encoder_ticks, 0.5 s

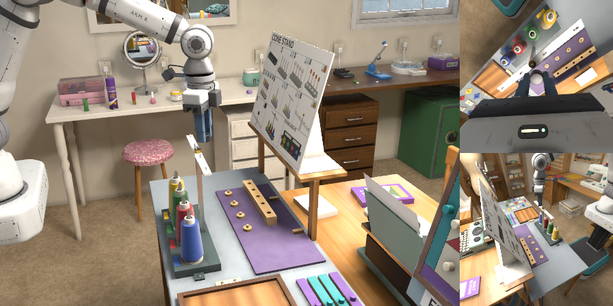R joints 18 25 92 0 62 -160, 587 -167 297, 1 0 -100, 62 79 1, 27. Torso joints 504. Camera 355 -1150 671, 27 88 -39, 95 -30 -3
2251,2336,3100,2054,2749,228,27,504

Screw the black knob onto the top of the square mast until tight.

2250,2319,3145,2045,2732,162,0,504
